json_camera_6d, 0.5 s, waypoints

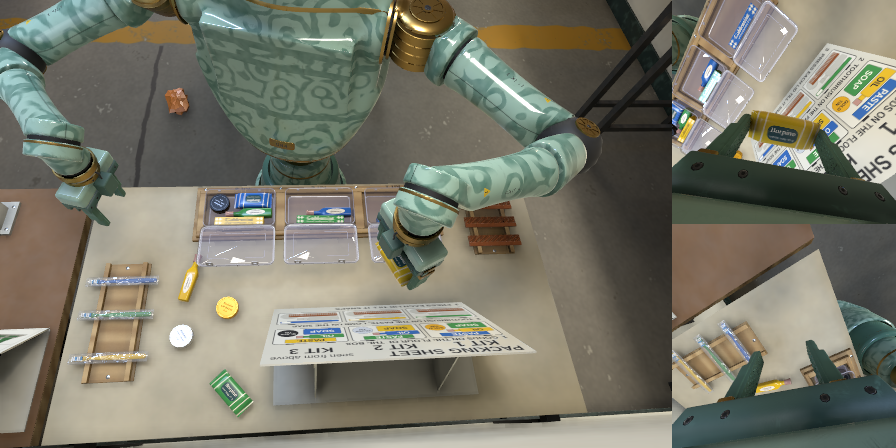R -458 -37 830, -6 45 89, 21 -87 46, 60. L 106 58 688, -5 45 89, 47 80 -37, 87. Base. Camera 883, 6 -45 -89
{"right": {"position": [-0.458, -0.037, 0.830], "rotation": [-0.976, -0.215, 0.040, 0.209, -0.865, 0.456], "gripper": 0.060}, "left": {"position": [0.106, 0.058, 0.688], "rotation": [0.884, -0.395, 0.251, 0.465, 0.802, -0.375], "gripper": 0.087}, "base": [0.000, 0.000, 0.000]}

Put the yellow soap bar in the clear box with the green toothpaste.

{"right": {"position": [-0.459, -0.037, 0.830], "rotation": [-0.976, -0.215, 0.040, 0.209, -0.865, 0.456], "gripper": 0.060}, "left": {"position": [0.013, 0.019, 0.718], "rotation": [0.973, 0.226, -0.050, -0.224, 0.865, -0.449], "gripper": 0.076}, "base": [0.000, 0.000, 0.000]}
